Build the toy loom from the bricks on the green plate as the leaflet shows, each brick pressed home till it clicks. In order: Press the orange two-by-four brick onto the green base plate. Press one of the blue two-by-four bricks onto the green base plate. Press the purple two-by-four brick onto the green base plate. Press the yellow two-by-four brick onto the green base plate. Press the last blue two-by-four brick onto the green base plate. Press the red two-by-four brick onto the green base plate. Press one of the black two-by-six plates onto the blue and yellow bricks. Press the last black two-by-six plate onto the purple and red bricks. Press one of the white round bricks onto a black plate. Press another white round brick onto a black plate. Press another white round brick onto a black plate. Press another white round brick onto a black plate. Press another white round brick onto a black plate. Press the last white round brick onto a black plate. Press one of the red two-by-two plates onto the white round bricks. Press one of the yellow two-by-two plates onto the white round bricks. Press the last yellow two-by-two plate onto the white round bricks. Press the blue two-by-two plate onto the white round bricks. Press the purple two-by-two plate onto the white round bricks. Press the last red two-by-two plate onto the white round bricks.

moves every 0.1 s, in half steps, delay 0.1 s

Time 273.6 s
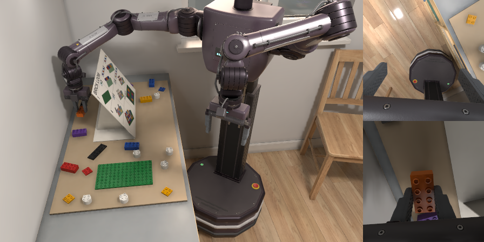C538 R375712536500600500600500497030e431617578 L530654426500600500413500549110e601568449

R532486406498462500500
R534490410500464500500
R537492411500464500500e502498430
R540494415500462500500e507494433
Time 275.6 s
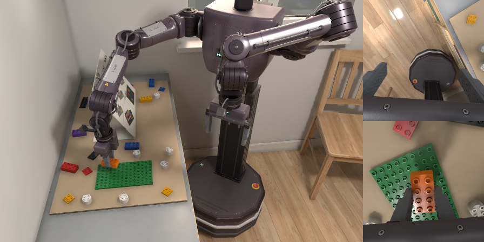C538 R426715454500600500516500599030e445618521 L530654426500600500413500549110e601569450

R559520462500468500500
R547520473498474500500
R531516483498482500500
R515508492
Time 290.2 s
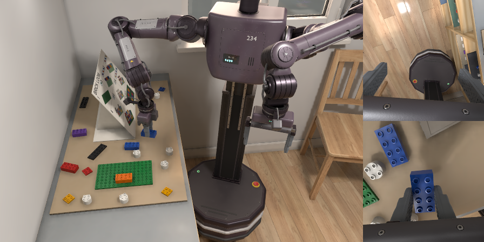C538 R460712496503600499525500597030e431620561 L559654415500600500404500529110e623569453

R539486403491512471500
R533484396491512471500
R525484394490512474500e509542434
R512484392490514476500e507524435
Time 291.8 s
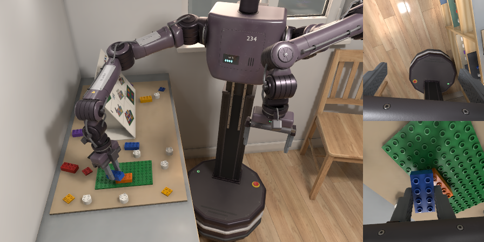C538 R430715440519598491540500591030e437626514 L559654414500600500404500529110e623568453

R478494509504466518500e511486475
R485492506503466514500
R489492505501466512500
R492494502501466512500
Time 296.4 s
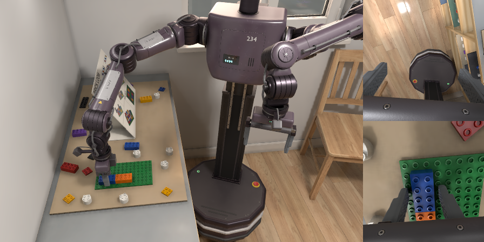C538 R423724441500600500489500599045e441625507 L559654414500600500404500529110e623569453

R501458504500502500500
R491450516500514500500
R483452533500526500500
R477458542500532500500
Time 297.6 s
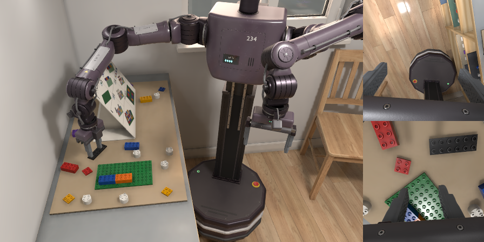C538 R408705464500600500547500588045e430616532 L559654414500600500404500529110e623569453

R459490561500538500500
R459492561502536500500
R460496559502536500500
R463498552500538500500
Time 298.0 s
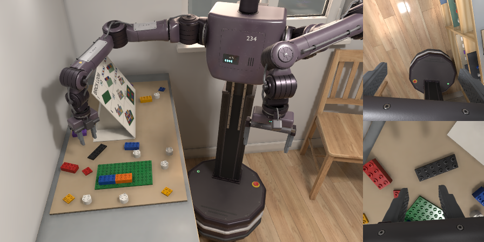C538 R398704478500600500570500571045e429615542 L559654414500600500404500529110e623569453

R464498547500538500500
R467498545500538500500
R472498539500538502500
R475500535500536502500
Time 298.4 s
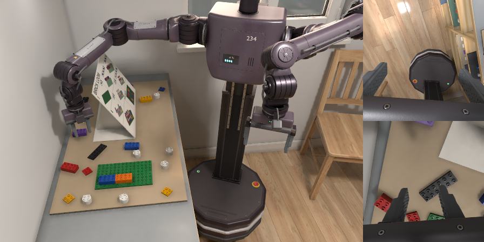C538 R390704489501600500588499548045e429615548 L559654414500600500404500529110e623569453

R477502532500536500500
R480502529500538500500
R484502526500538500500
R485502524500538500500
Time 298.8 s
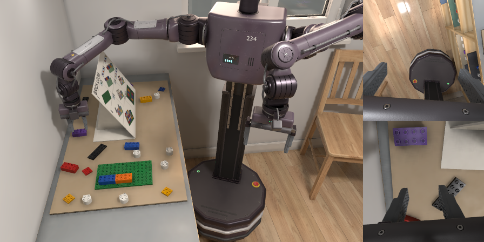C538 R385705495500600500598500521045e429615551 L559654414500600500404500529110e623569453

R487502522500536500500
R488504521500536500500
R490504521500538500500
R492504518500538502500
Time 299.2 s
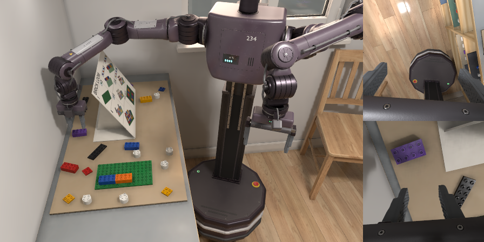C538 R381706500501600500600499493045e429616552 L559654414500600500404500529110e623569453

R491504516500538502500
R493504516500536500500
R495504515500536500500
R495504515500538500500
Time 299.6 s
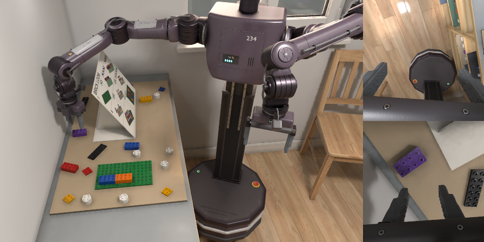C538 R379707504500600500593500465045e429616553 L559654414500600500404500529110e623569453

R495506515498538500500
R495506515498538500500
R497506515500536500500
R497506513500536500500
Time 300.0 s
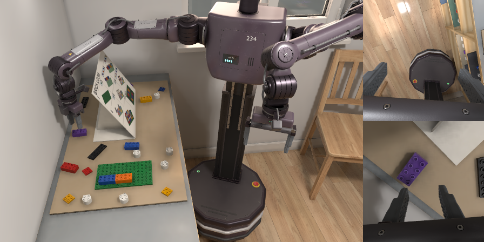C538 R377709507500600500579500439045e429616554 L559654414500600500404500529110e623569453

R496506511500538500500
R497508513500538500500
R499510513500536500500
R499510513500536502500
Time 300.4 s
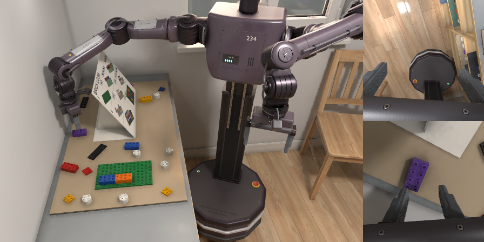C538 R376711510501600500559500419045e429617554 L559654414500600500404500529110e623569453

R499510513500538500500
R499512513500536500500e497500488
R500514510500532500500
R499512506500524500500
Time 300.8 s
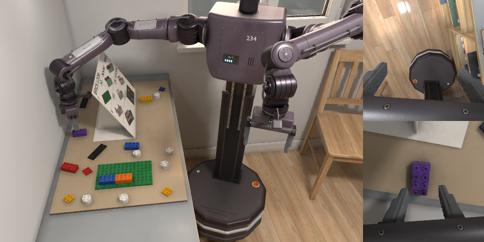C538 R375714512501600500534500406045e429617554 L559654414500600500404500529110e623568453

R501510506500518500500
R501504506
hold
hold
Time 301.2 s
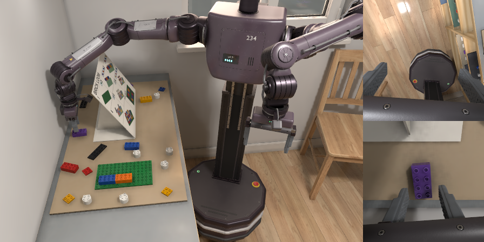C538 R374717513501600500520500402045e429618554 L559654414500600500404500529110e623568453

hold
R502518500500500502500
R500536500
R500538502
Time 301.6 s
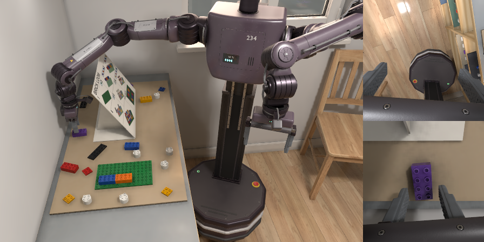C538 R374719513500600500520500402045e429618553 L560654414500600500404500529110e623568453

R500526502500502500460
R502514501498502500460
R505504503498500500460
hold
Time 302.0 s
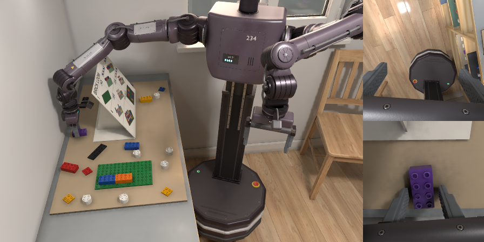C538 R374725513500600500519500402039e430621550 L559654414500600500404500529110e623568453

R502496501500500502468
hold
R502498500500500500500
hold
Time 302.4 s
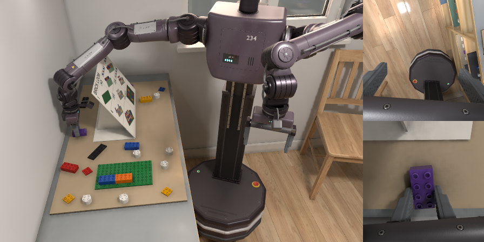C538 R374725513499600500520500402030e430621551 L559654414500600500404500529110e623568453

hold
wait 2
R505490503
R504482501500498500500
R507478494500486500500
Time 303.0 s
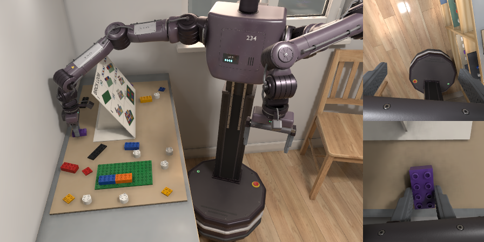C538 R374725513500600500520500402030e430621551 L559654414500600500404500529110e623568453

R511480487500474500500
R515482484500466500500
R516484482500464500500
R516486482500462500500
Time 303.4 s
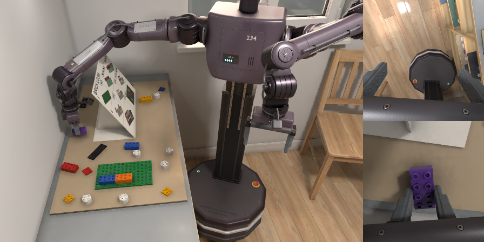C538 R375721510500600500536500407030e429619552 L559654414500600500404500529110e623568453

R516488482500462500500
R518490481500462500500
R518490481500464500500
R518490479500464500500
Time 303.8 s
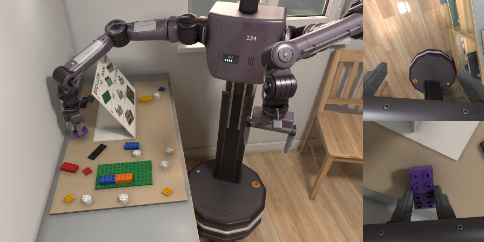C538 R378719506500600500561500421030e429618552 L559654414500600500404500529110e623568453

R518492479500462500500
R520492479500462500500
R520492479500462500500
R522492479500462500500
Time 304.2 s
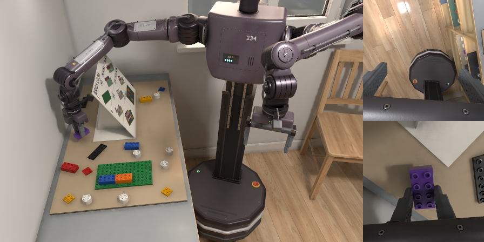C538 R382717501500600500581500442030e429618551 L559654414500600500404500529110e623568453

R522492479500464500500
R523492476500464500500
R523492476500462500500e500494484
R525492476500462500500
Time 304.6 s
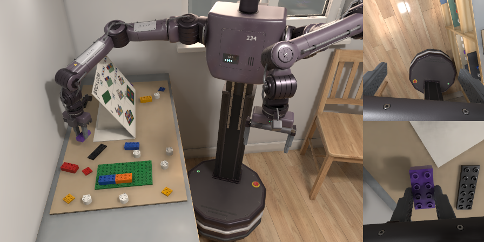C538 R386716496500600500594500467030e429618549 L559654414500600500404500529110e623568453

R527490475500464500500
R533490474500464500500
R534490471498462500500
R536490469500462500500
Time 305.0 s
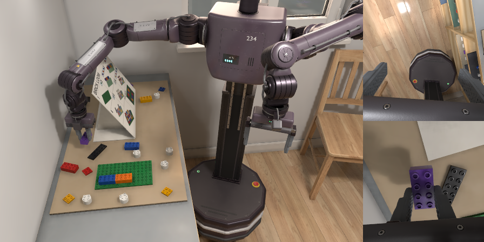C538 R391714490500600500600500495030e429617547 L559654414500600500404500529110e623569453

R540490468500462500500
R545490465500464500500
R551488462500464500500
R556488458500462500500
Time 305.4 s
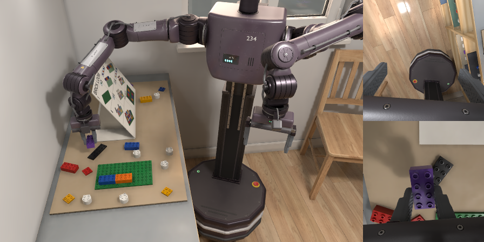C538 R399713482500600500597500524030e429617545 L559654414500600500404500529110e623569453

R563488454500462500500
R573490450498462500500
R580492446498464500500e505498458
R584494448500464500500e508498447
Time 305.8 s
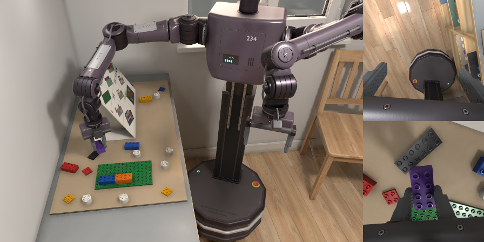C538 R413711471500600500586500551030e429617539 L559654414500600500404500529110e623569453

R585496449500462500500e510500444
R578500457500462498500
R568500464500462498500
R558498468500462500500
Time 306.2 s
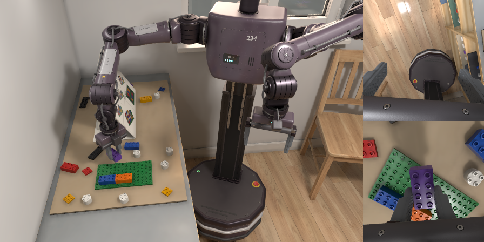C538 R430711460500600500568500573030e431617530 L560654414500600500404500529110e623569453

R553500473498464500500
R548500478498464500500
R544502479500462500500
R541502480500462500500
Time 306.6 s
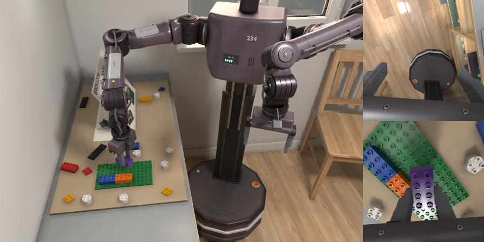C538 R442711453501600500544500590030e433617523 L559654414500600500404500529110e623568453

R539502483500462500500
R537504483500464500500
R536506486500464500500
R532510486498464500500
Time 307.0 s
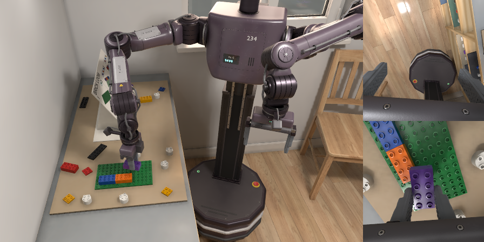C538 R450712449501600500517500599030e435618517 L559654414500600500404500529110e623568453

R530512487498468500500
R523512493500476500500e513498474
R517512494500482500500
hold
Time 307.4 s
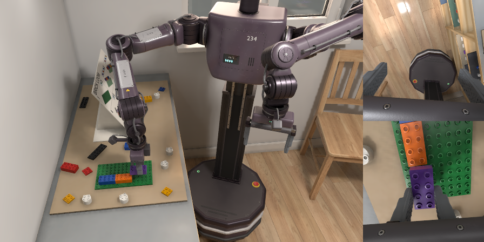C538 R456715446501600500493500600030e437618512 L560654414500600500404500529110e623569453

hold
hold
hold
R502508501
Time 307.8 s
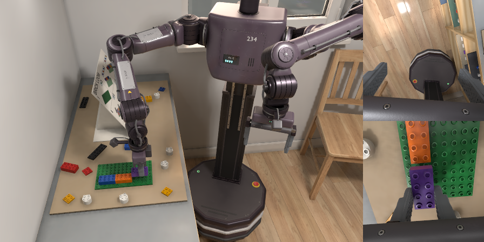C538 R456716445501600500489500599030e438618511 L560654414500600500404500529110e623569453

R502518501
R502522501
R500522502
R500516502
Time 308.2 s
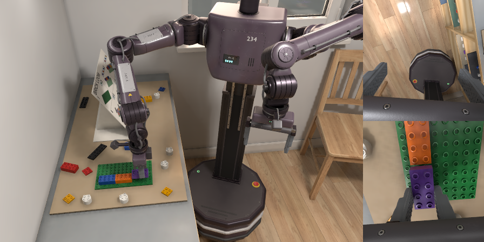C538 R457720445501600500489500599030e439620510 L560654414500600500404500529110e623569453

R500510502
R500508502
R500506502
R502504501
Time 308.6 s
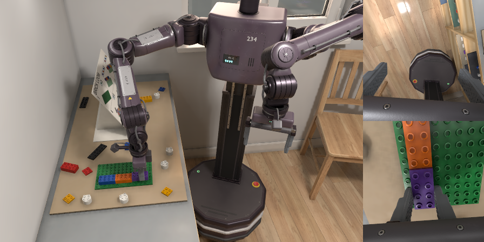C538 R456723445501600500489500599030e439621510 L560654414500600500404500529110e623569453

R502502501
hold
hold
R502508501
R502514501
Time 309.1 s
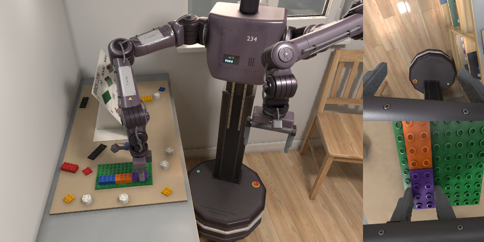C538 R456723445500600500489500599030e439621510 L560654414500600500404500529110e623569453

R502520501
R502524501
R502522501
hold
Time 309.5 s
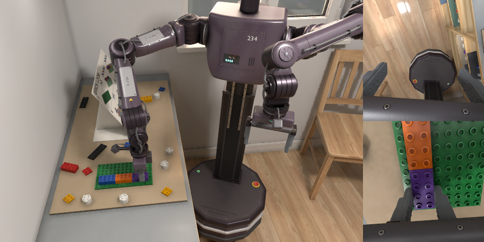C538 R456724445500600500489500599031e439622509 L560654415500600500404500529110e623569453

hold
R501510504
R501500504500500498515
R503498503
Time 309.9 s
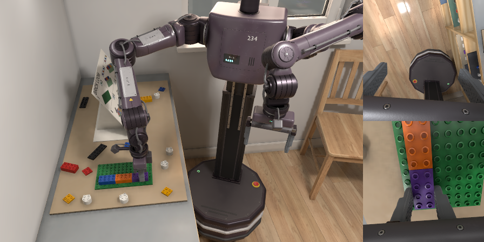C538 R456724445500600500489500599030e439622509 L560654414500600500404500529110e623569453

hold
hold
hold
hold
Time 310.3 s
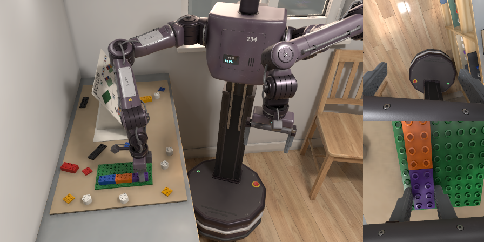C538 R456724445500600500489500599040e439622509 L560654414500600500404500529110e623569453

hold
hold
R500478502
R502460508
R500456535500498502500
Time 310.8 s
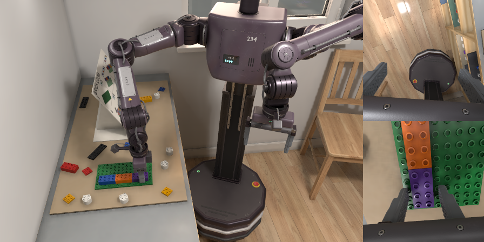C538 R456722445501600500489500599045e439621510 L560654414500600500404500529110e623569453

R495464567
R492474590500498500500
R491488603500498500500
R492496607500498500500e475488588
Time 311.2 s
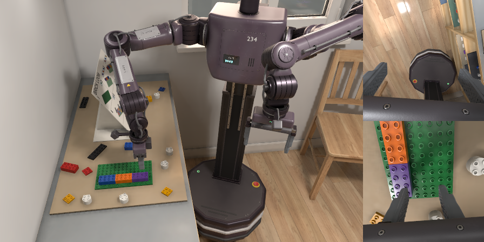C538 R456714457500600500488500599045e433617522 L560654414500600500404500529110e623569453

R494498606500496500500
R494498606
R494500606502498500500
R492500607502498500500
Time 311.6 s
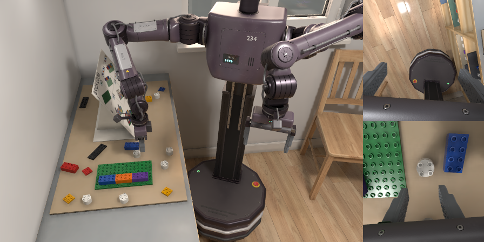C538 R454714481500600499486501599045e429615544 L559654414500600500404500529110e623568453

R492500607
R493498604500498500500
R494498606500496500500
R491500605e541484607
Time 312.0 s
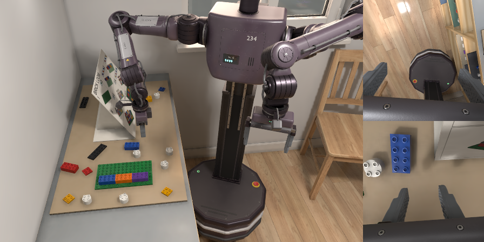C538 R452714504500600500484500599045e432614568 L559654414500600500404500529110e623569453

R492500607500498500500e554482607
R493498604500498500500e565482604
R494498606
R492500607500498500500
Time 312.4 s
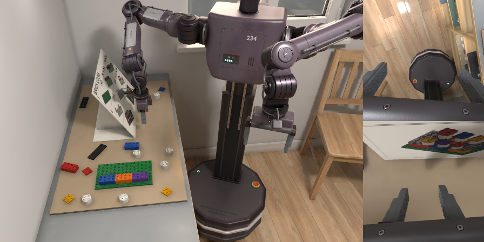C538 R451714527500600500482500598045e445609593 L559654414500600500404500529110e623569453

R492500607500496500500e584464571
R494498606
R494498606500498502500e572436535
R494500606500496502500e546412504
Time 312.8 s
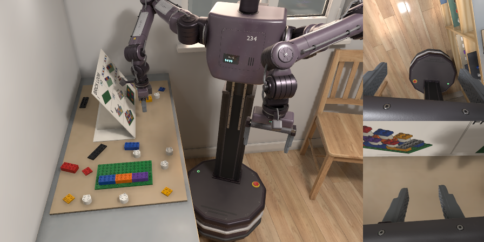C538 R449714550501600500481501598045e465601609 L560654414500600500404500529110e623569453

R491500605e527410483
R492502598500498500500e510420471
R492504590500498500500e491436463
R496508571e482460467
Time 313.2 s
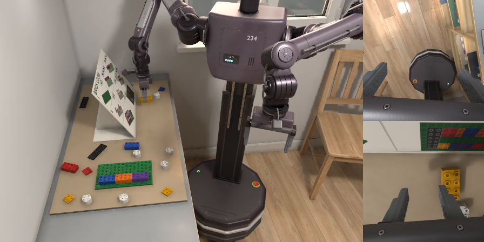C538 R448714573500600500479500598045e472582607 L560654414500600500404500529110e622569453

R499512548500498500500e480482478
R500508525e485494487
hold
hold
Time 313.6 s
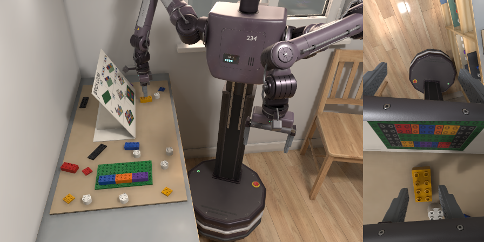C538 R447716584500600500477500597045e468576602 L559654414500600500404500529110e622569453

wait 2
R502500501
R502500500
R502500500
hold
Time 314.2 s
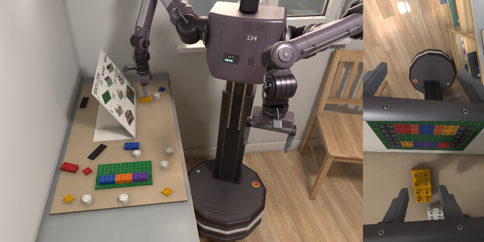C538 R447716584500600500477500597045e468577602 L559654414500600500404500529110e623569453

hold
R506514499e479508490
R510528498500502502500e462514480
R506528499e462514480
R502520501e472512484
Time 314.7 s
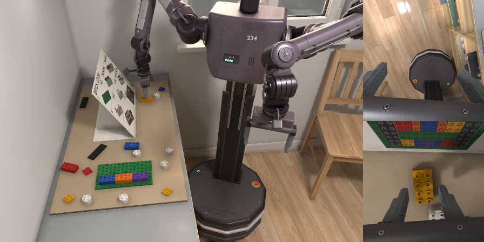C538 R448720583500600500478500597045e464578600 L560654414500600500404500529110e623569453

R502516501e474512486
R504516501500500500460e476512487
R502512501498500500460e484510491
R500506502498500500460e493506496
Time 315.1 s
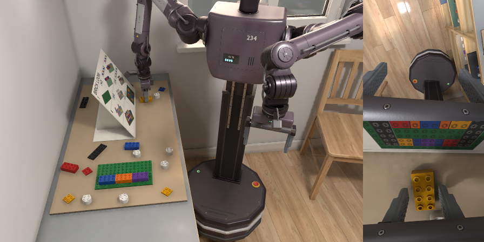C538 R448724583500600501478499598045e458581597 L559654414500600500404500529110e623569453

R502502500500500500500e498504499
R502500501500500500463
R502498501
hold
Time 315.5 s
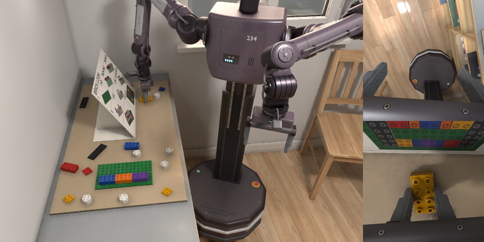C538 R448725583500600500478500598031e457582596 L560654414500600500404500529110e623569453

hold
hold
R502468501
R505442495e524446486
R515458466500504502500e503462477
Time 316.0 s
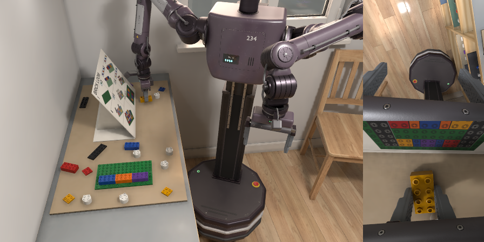C538 R448723583500600500478500598030e459579596 L559654414500600500404500529110e623569453

R525490432500508502500
R527512412500510502500
R525520404499510502500
R524520402498508500500
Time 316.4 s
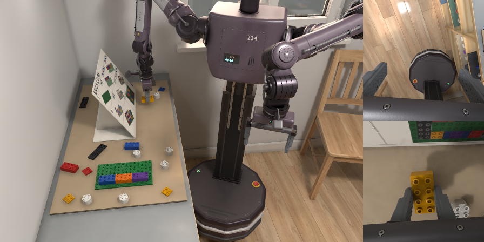C538 R451718570499600500483499599030e457577593 L560654414500600500404500529110e622569453

R524514400498506500500e455558482
R521506397500504500500e454560478
R517498395500504502500e453564468
R511492397e454562459
